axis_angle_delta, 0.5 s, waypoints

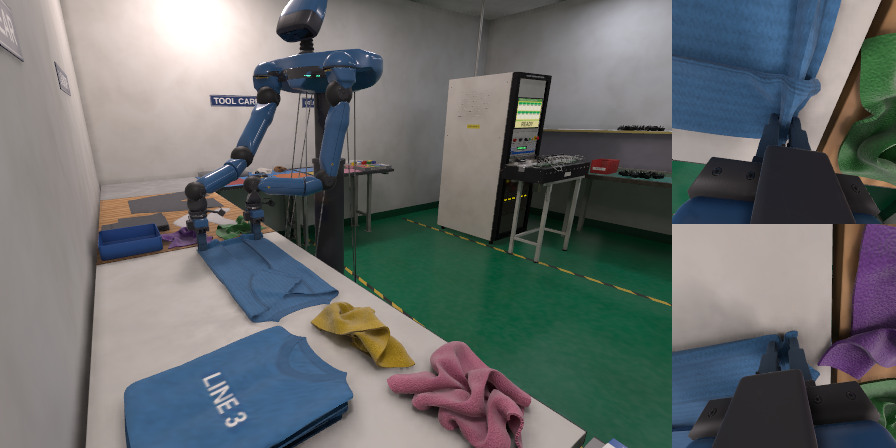R 617 -67 797, 0 0 -100, -34 -94 0, 17. L 405 8 797, 1 0 -100, -35 -94 0, 17. Base. Camera 1315 1121 1278, -77 -57 -29, -60 80 -1

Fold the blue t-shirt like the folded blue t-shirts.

right position: 0.3 0.8 -0.3; rotation: -0.11 0.99 0.00 0.3; gripper: 0.8
left position: 0.3 1.0 -0.4; rotation: 0.21 0.98 0.01 0.4; gripper: 0.4
base: 0.0 0.0 0.0
